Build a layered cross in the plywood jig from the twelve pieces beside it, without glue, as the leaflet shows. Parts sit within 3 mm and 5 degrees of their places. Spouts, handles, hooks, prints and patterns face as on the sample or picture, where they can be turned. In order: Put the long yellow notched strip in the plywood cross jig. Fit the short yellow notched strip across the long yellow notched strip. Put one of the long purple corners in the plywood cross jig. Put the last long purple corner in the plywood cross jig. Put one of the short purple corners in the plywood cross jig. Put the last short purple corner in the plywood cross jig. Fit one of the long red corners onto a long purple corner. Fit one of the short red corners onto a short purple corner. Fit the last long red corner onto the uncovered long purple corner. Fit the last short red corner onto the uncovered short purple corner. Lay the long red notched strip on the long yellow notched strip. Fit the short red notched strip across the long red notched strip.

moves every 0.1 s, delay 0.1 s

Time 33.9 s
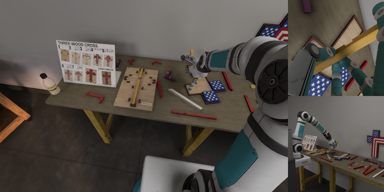C552 R566637410506580559598483513010t500487646i589471645m506511645r494511645l400467640e554532288

R450498519487473491500
R451498517486474491500
R451498515485474492500
R451499514484474493500
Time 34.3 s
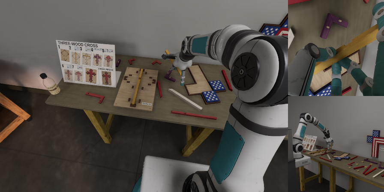C552 R543638417498591542581477554010t500487646i589471645m507511645r494511645l400467640e549537299

R451501512483474494500
R451504509483474494500t500531474m494475483r506474483
R449507507484474494500
R448511506486473495500
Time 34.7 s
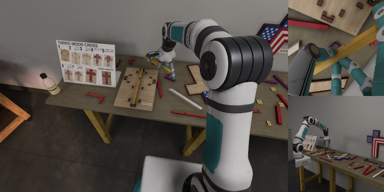C552 R521640421496599516552488585010t500487646i589471645m507511645r493511645l400467640e541547315

R448518504488473496500
R451525502490475497500m495475483r505474483
R465535500494483498500
R482541499498491500500
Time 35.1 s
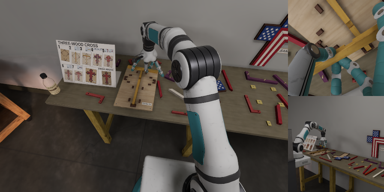C552 R502651422499600500519500598010t500487646i589471645m507511645r493510645l400467640e531562327

R494535499
R500524499m496475484
R501512499501500500500
hold
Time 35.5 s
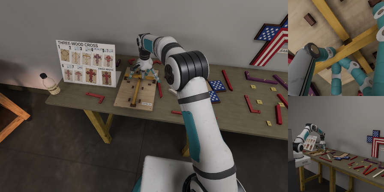C552 R500663422499600500516500599010t500487646i589471645m507510645r493510645l400467640e529566330

R501499499r504474484
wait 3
R501498499t500532474m497475484r503474484
R502498499
hold
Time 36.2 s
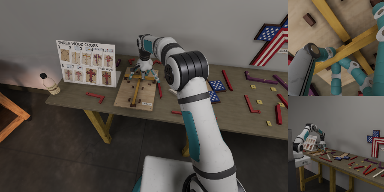C552 R500663422499600500516500599010t500487646i589471645m507510645r493510645l400467640e530566330

hold
hold
R500500499499500500500m498474485
R500502499
R500504499499500500500
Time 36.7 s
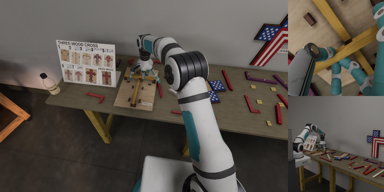C552 R500664422499600499516501599010t500486646i589471645m507510645r493510645l400467640e529567330

R501504499
R501503500
R501503499r502474485
R501504499
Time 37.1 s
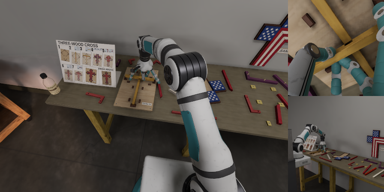C552 R500665422499600499516502599010t500487646i589471645m507510645r493510645l400467640e529568331

R500505499
R500505499
R500505499m499475485r502474484
R501506499
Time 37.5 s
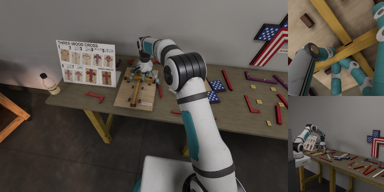C552 R500667422499600499516501599010t500486646i589471645m507510645r493510646l400467640e529569331

R501506499
hold
hold
R501501498m500475485r501474484
R501497498
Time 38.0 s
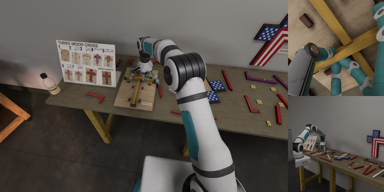C552 R500667422499600499516501599010t500486646i589471645m507510645r493510645l400467640e529569332

R502497498
R503498498
R502499499t500532473m501475486r500474484
R502501499
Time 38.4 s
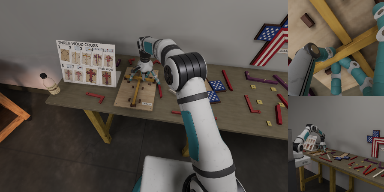C552 R500667422499600499516502599010t500486646i589471645m507510645r493510645l400467640e530568331

R501504499
R500506499
hold
hold
